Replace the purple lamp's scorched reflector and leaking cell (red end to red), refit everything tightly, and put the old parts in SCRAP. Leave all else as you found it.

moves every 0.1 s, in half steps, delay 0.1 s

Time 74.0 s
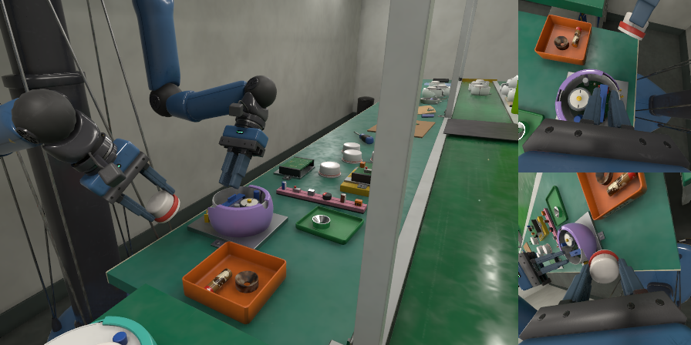C521 R454568386547579539446561442050e360532408 L483571415468579448415500552018e434534488

L517500499503490501529
L538500497507478501500
L564500492509462501500
L588502491511446500500
L603502491511438500500
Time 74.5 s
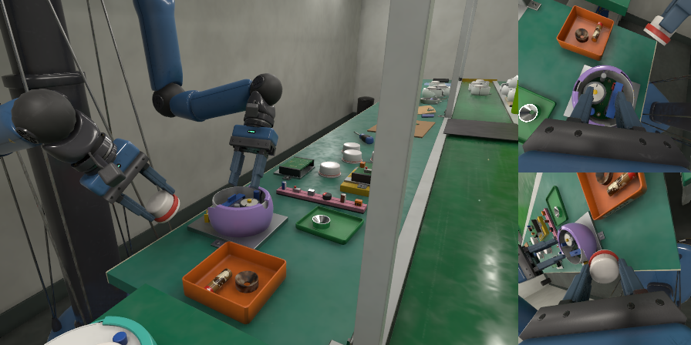C521 R454568386547579539446561442050e360532408 L493572414479582446405497532046e437534486

L609502491508434499500
L612500492503432497500
L610500493500432494500
L602506494495434493500
L590518492492438492500
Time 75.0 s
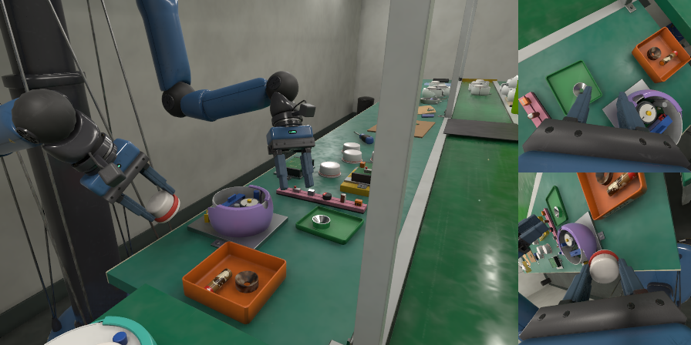C521 R454568386547579539446561442050e360532408 L523572411515584447404498471047e445534482

L564540497490444491500
L539556499490452491500
L516552502492464492500
L505538502495478493500
L500520500496490495500
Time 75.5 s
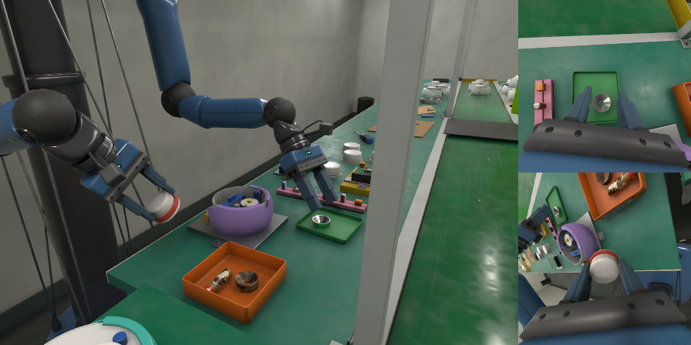C521 R454568386547579539446561442050e360532408 L536583411542578453426499433047e445534481

hold
L498502501
hold
hold
hold
L500508500
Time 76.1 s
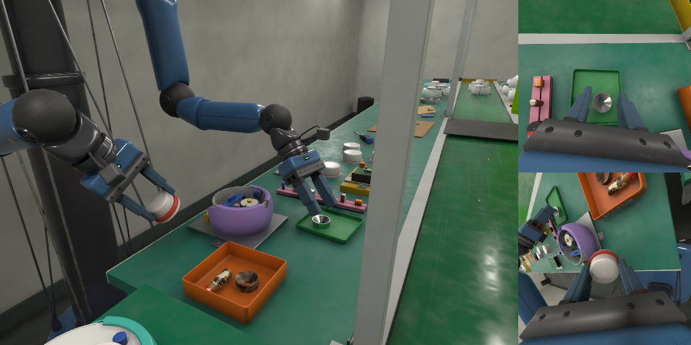C521 R454568386547579539446561442050e360532408 L536585411544576453427500431047e443534482

L500518500
L500524500
L500526500
L500520500
L500512500
